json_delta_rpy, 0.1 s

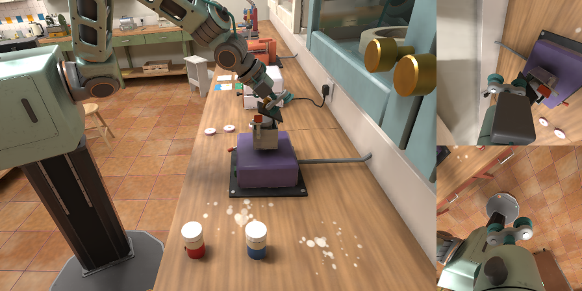R 382 68 451, 0 3 -100, 72 -70 -2, 40. L 377 667 239, 30 57 -76, -36 -68 -64, 40. Camera 909 287 533, -80 29 -53, 39 91 -9

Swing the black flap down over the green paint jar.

{"left": {"position": {"x": -2.2, "y": -3.9, "z": -5.6}}}
